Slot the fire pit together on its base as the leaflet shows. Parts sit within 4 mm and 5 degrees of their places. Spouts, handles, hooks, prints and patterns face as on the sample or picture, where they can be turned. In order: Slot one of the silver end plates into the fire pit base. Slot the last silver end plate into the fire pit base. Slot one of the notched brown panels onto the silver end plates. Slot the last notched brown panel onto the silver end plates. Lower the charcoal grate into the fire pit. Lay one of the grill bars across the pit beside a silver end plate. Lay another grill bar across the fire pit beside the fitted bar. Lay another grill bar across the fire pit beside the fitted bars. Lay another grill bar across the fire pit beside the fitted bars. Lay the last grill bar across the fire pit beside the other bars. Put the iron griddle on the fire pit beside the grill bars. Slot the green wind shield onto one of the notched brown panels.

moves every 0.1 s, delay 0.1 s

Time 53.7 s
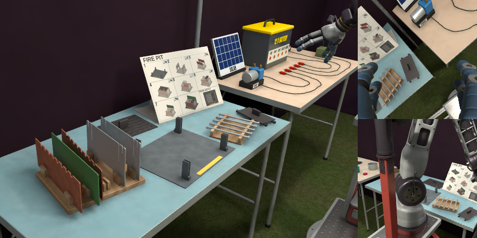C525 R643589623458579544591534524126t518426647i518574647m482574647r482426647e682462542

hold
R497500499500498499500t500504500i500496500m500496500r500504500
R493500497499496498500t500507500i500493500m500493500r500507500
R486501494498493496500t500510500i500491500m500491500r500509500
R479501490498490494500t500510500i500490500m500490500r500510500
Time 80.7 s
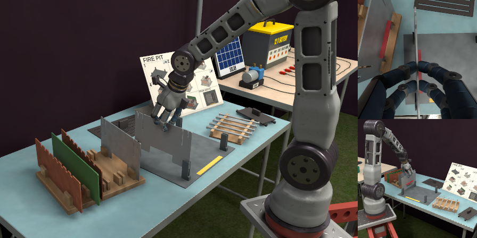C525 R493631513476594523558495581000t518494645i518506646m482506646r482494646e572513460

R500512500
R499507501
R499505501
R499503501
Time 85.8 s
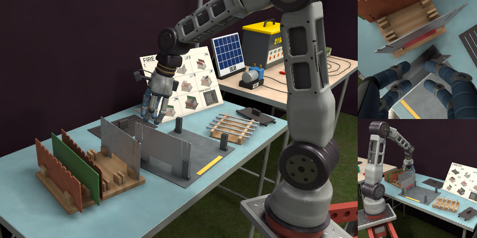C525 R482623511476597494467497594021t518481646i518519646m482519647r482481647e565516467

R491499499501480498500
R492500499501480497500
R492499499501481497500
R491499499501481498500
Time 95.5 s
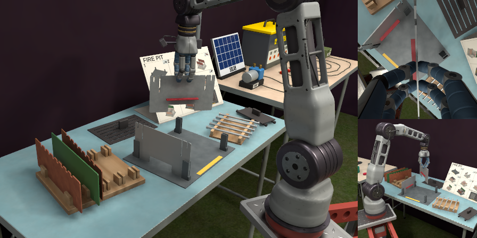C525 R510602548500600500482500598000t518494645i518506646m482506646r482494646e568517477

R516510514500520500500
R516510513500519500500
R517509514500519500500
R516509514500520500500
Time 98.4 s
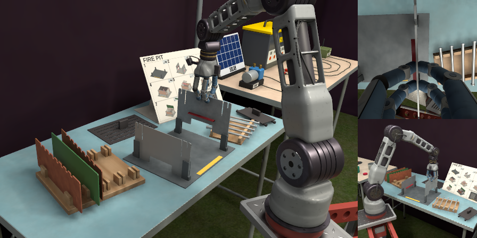C525 R529626564501600498558501582000t518494645i518506646m482506646r482494646e568522491

R499518501499500498500
R499517501499500498500
R500511500
R499508501
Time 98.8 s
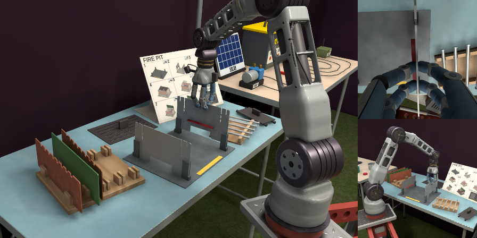C525 R528634564503600497558501582000t518494645i518506646m482506646r482494646e565524494

R498505501
R499503501
R500501500500500501500
R502502499501500502500
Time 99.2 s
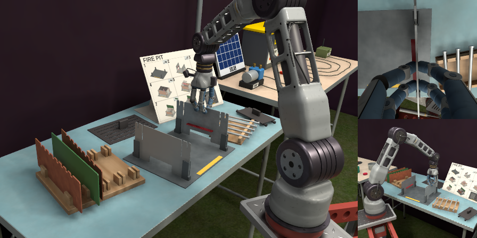C525 R528637565503600497558501582000t518494645i518506646m482506646r482494646e565525496

R503503498502500502500
R503503498502500502500
R502502499
hold
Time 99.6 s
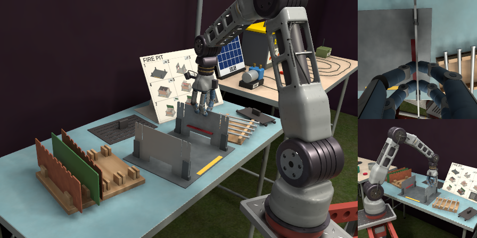C525 R529639564500600499558501582000t518494645i518506646m482506646r482494646e566524495

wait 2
R500501500t500514493i500479488m500477487r500523487
Rt500499500i500499500m500499500r500501500
Ri500501500m500501500r500499500
hold
Rt500500499i500500499m500500499r500500499
Ri500500499m500500499
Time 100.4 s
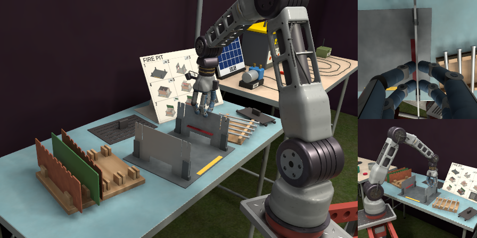C525 R529639564500600499558501582001t518492646i518509646m482509646r482492647e566524495

Rt500496500i500505500m500504500r500496500
Rt500490501i500510500m500510500r500489500
R500500500t500489501i500510500m500510500r500489500
Rt500494500i500506500m500506500r500493500
Rt500499500r500498500
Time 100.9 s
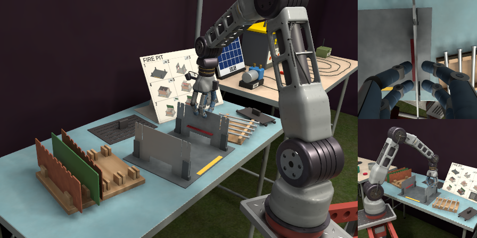C525 R529639564500600499558501582020t518481646i518518646m482517646r482482646e566524495

hold
hold
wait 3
R500493500
R500484500
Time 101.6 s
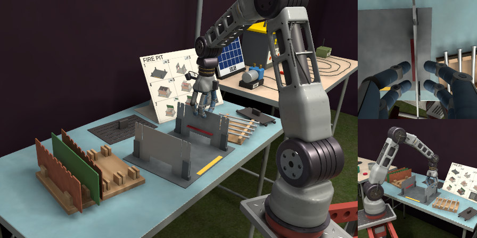C525 R529639564500600499558501582021t518482646i518519646m482518646r482481646e566524495

R498470498
R495462495
R486461487500501501500
R477468479500502501500
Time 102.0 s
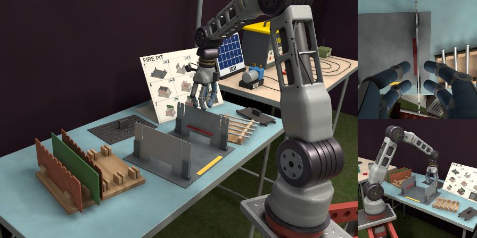C525 R527627563500600499558501582021t518482646i518519646m482518646r482481646e568521488

R467479471501502501500
R462490467501502501500
R459499464501503502500
R459504463501503502500
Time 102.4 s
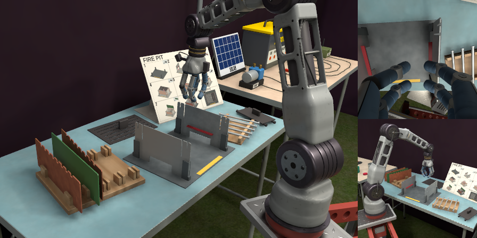C525 R513619551499600501560500580021t518482646i518519646m482518646r482481646e566519481

R458505462501503502500
R457506462501503502500
R458506462501503502500
R458506462501502502500
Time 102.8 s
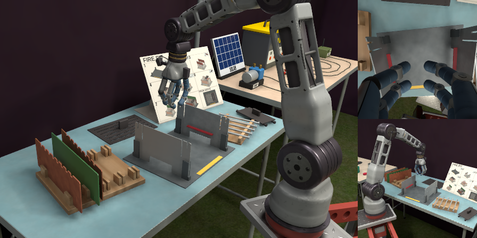C525 R496621537497600503564500577021t518482646i518519646m482518646r482481646e560519476

R458505463501502502500
R458505463501502502500
R458506463501503502500
R458506462501503502500
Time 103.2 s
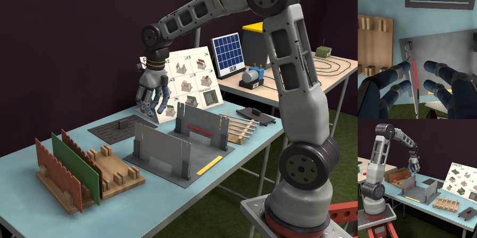C525 R478624522495600505566499575021t518482646i518519646m482518646r482481646e552520472

R458506462501503502500
R458505462501502502500
R458505463501502502500
R458506463501502502500
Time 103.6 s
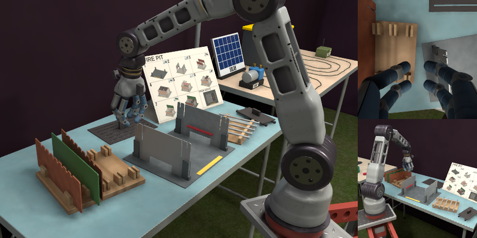C525 R461626507493599507569499573021t518482646i518519646m482518646r482481646e543524469

R458506463501503502500
R458505462501503502500
R458505463501503502500
R458506463501502502500
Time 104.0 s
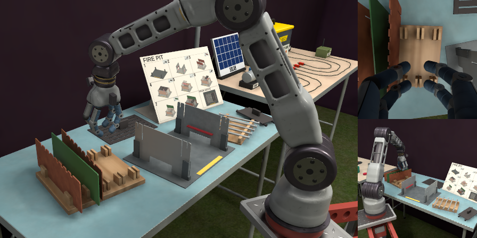C525 R443628493492599510572499570021t518482646i518519646m482518646r482481646e531530464

R459506464501502502500
R461506465501502502500
R464506468501502502500
R468508471501502501500
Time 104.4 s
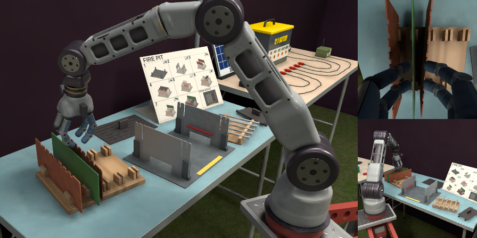C525 R427630479490599512574500568021t518482646i518519646m482518646r482481646e520538459

R477509479501502501500
R487511488
hold
R499503499
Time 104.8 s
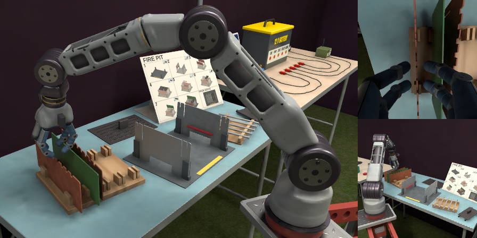C525 R418634472489599513575499566021t518482646i518519646m482518646r482481646e514543456

hold
hold
hold
R500505500t500503500i500498500m500498500r500503500
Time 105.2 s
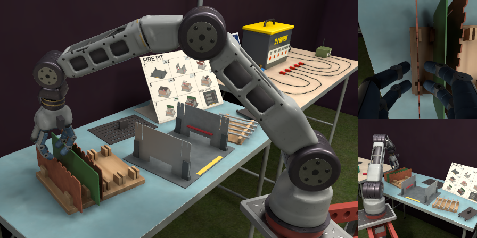C525 R418634472489599513575499566021t518482646i518519646m482518646r482481646e514542456

R500511501t500504500i500496500m500496500r500505500
R500515501t500504500
R500516500i500496500m500497500r500503500
R500516500t500505498i500493497m500492497r500508497
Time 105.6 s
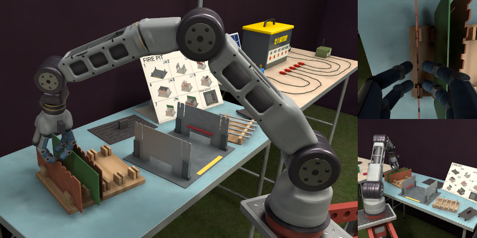C525 R418639472489599513575500566013t518486646i518515646m482515646r482486647e513544456

R500516500t500500501i500500501m500500501r500501500
R500513500t500501500i500498500m500498500r500503499
R500511500t500506498i500491497m500491497r500510497
R500506500t500499500i500500501m500501500r500498501
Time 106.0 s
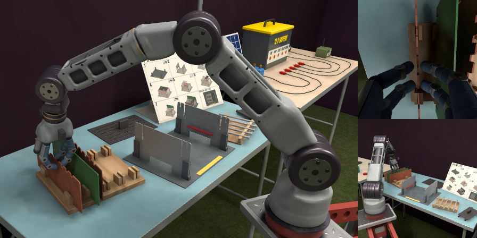C525 R418645472489598513575499566005t518489645i518510645m482510645r482492645e511545457

hold
Ri500506502m500506502r500493502
Ri500503501m500503502r500497501
Ri500501500m500501501
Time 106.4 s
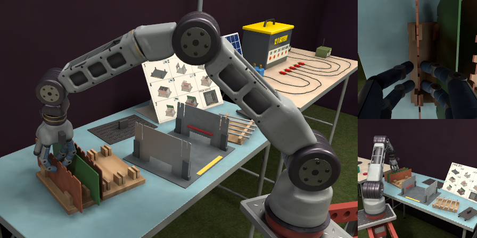C525 R418646472489599513575500566011t518487646i518514647m482514647r482486647e511546457

Rt500503500i500496500m500497500r500504500
Rt500504501i500494500m500494500r500505500
Rt500504501m500494500r500505500
Rt500505500i500494500m500494500r500505500
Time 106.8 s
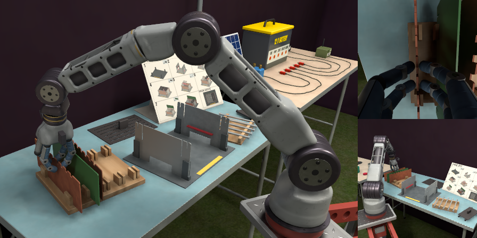C525 R418646472489599513575500566003t518490647i518509647m482509647r482490647e511546457

Rt500506500i500495500m500495500r500505500
Rt500511494i500484492m500484492r500516492
R500501500t500521487i500469479m500469479r500530480
Rt500529479i500459467m500459467r500539468
